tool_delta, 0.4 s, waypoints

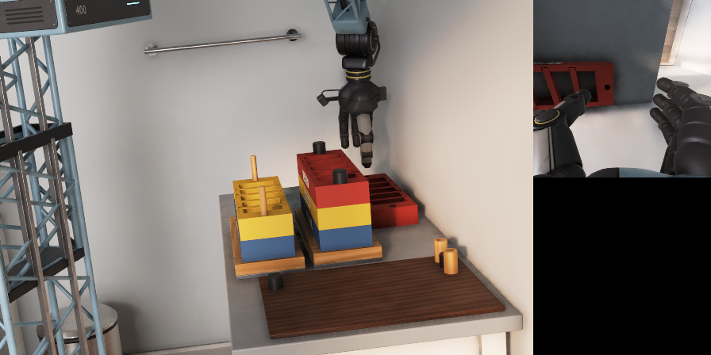R 194 429 1974, -1 99 16, -6 -16 99, 109, tips 0 -66 176, 30 66 178, 0 66 178, -30 65 178. Base. Camera 537, -2 24 97, 100 9 0

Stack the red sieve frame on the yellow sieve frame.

R535464481502494544497t500501500i500498500m500497500r500498500 B500500500
